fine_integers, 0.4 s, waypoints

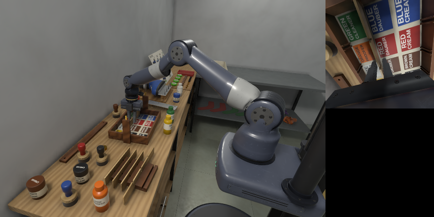R 656 -133 37, -2 7 -100, -99 -15 1, 18. Base. Camera 209 639 564, 29 -84 -45, -94 -35 5
65607,-13332,3683,-23431,20238,946,1832,0,0,0

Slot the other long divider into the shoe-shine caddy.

65562,-13221,13233,-23432,20238,947,1832,-1,0,0
